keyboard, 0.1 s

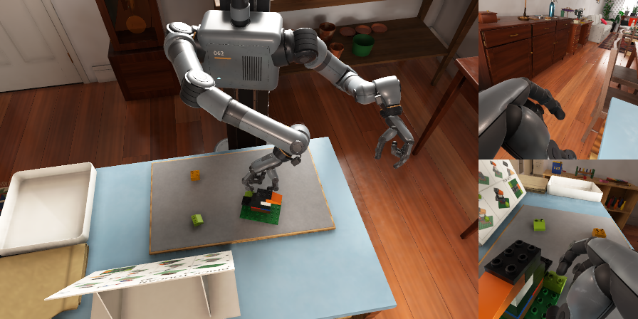R 41 976 602, -6 89 -46, -99 -1 12, 26, tips 18 17 108, 27 75 109, 6 44 75, -13 40 66. L 440 865 638, -40 74 -55, -80 1 60, 26, tips 17 -17 123, 26 -76 125, 6 -44 75, -13 -40 67. Base. Camera 1029, -2 80 60, 100 3 0

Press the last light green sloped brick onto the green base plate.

R> a12 r5 w4 k1 L> a18 r1 s8 e1 x1
